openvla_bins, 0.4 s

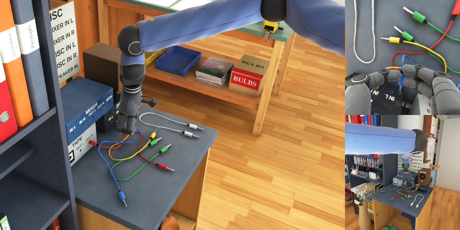R -149 45 1304, -11 71 70, -25 66 -71, 3, tips 0 -16 158, 15 8 160, -15 12 160. Base. Camera 873, 7 -80 -60

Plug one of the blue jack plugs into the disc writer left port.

119 132 148 117 158 136 0 128 123 132 128 132 131 128 132 131 128 128 128
